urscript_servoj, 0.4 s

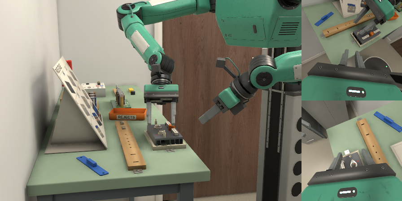R joints 79 14 -114 96 -134 34 47, 548 116 89, 29 53 -79, 88 -48 0, 64. L joints 12 69 -40 119 -102 34 -26, 481 261 125, 40 -62 -68, -84 -54 1, 22. Torso joints 801. Base. Camera 1066 1077 388, -44 -87 -21, -89 45 -1
servoj([1.3752, 0.2429, -1.9945, 1.6792, -2.3469, 0.5955, 0.8172]) # right
rq_move(108) # right
servoj([0.2105, 1.2015, -0.6984, 2.0854, -1.7838, 0.5911, -0.4604]) # left
rq_move(205) # left
set_torso([0.801])
set_base([0.000, 0.000, 0.0000])

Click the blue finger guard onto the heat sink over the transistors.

servoj([1.2799, 0.1995, -1.8661, 1.5273, -2.5183, 0.7085, 1.0441]) # right
servoj([0.2052, 1.2175, -0.6940, 2.0819, -1.7552, 0.5813, -0.4823]) # left
set_torso([0.800])
set_base([0.000, 0.000, 0.0003])
